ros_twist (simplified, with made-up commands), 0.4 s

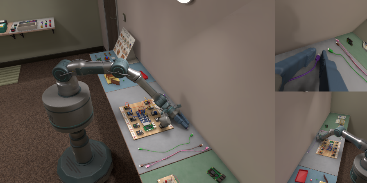R 486 -756 22, 11 -88 -46, -94 -24 23, 17. Base. Camera -438 -1294 1063, 54 60 -58, 73 -68 -3

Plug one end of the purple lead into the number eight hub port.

twist: {linear: {x: -0.001, y: 0.001, z: -0.007}, angular: {x: -0.02, y: 0.00, z: 0.00}}
gripper: {position: 0.007}
cmd_vel: {linear: {x: 0.000, y: 0.000}, angular: {z: 0.000}}
